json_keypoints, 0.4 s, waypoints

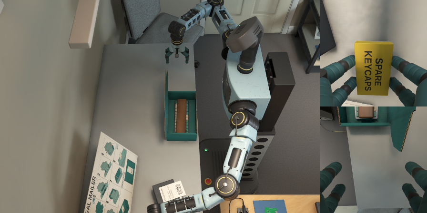R 345 -279 1072, 0 0 -100, 100 -2 0, 90, tips 19 -53 131, 19 53 131, -19 53 131, -19 -52 131. L 442 570 875, 0 0 -100, -19 98 0, 44, tips 18 30 130, 19 -31 131, -19 -31 131, -19 29 131. Base. Camera 355 916 2409, 5 -55 -83, -100 -2 -5
{"right": {"points": [345.7, -279.2, 1192.0, 290.6, -278.1, 1072.2, 400.1, -280.4, 1071.8], "thumb": [19.0, -52.9, 130.9], "index": [18.6, 52.8, 130.8], "middle": [-18.6, 52.7, 131.0], "ring": [-18.6, -52.4, 130.9]}, "left": {"points": [441.6, 569.5, 995.2, 435.8, 601.1, 875.2, 448.0, 538.0, 875.2], "thumb": [18.3, 29.8, 130.4], "index": [18.6, -30.6, 131.0], "middle": [-18.6, -31.2, 131.2], "ring": [-18.6, 29.5, 130.8]}, "base": [0.0, 0.0, 0.000]}

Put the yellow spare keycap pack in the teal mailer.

{"right": {"points": [345.3, -278.9, 1192.2, 289.6, -277.9, 1072.3, 400.2, -280.1, 1072.0], "thumb": [19.0, -53.1, 130.8], "index": [18.6, 53.2, 130.7], "middle": [-18.6, 52.8, 130.6], "ring": [-18.6, -52.9, 130.3]}, "left": {"points": [432.3, 539.3, 1025.2, 423.6, 562.6, 905.2, 441.3, 516.1, 905.2], "thumb": [18.3, 21.2, 128.6], "index": [18.6, -16.9, 127.7], "middle": [-18.6, -18.3, 128.1], "ring": [-18.6, 17.9, 127.8]}}
